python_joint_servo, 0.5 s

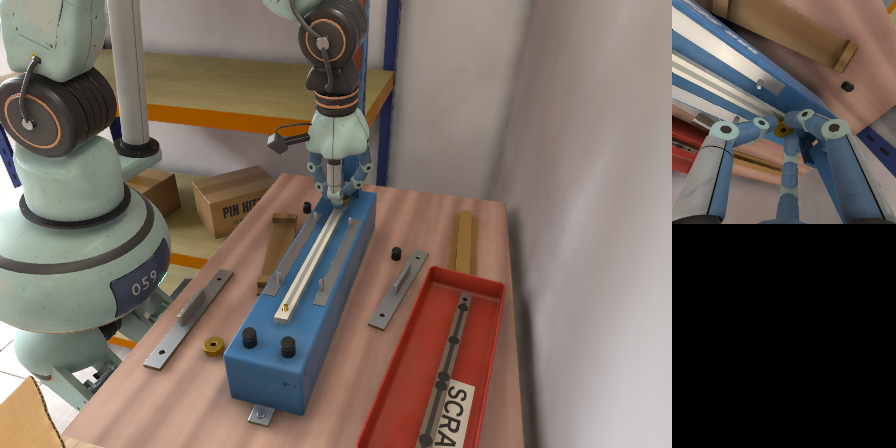R joints -11 8 119 9 43 -97, 370 107 104, -1 14 -99, -18 97 14, 17, tips 0 -17 145, 15 0 144, -8 15 144. Torso joints 208. Base. Camera 570 -490 453, -28 79 -54, 94 33 1
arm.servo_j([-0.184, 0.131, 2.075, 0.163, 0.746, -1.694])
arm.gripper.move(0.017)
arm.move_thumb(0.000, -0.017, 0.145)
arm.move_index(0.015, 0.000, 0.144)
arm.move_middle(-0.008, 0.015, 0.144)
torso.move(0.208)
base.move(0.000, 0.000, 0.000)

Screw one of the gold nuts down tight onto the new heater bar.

arm.servo_j([-0.183, 0.140, 2.067, 0.157, 0.751, -0.663])
arm.gripper.move(0.001)
arm.move_thumb(0.000, 0.000, 0.137)
arm.move_index(-0.008, -0.005, 0.132)
arm.move_middle(0.008, -0.004, 0.131)
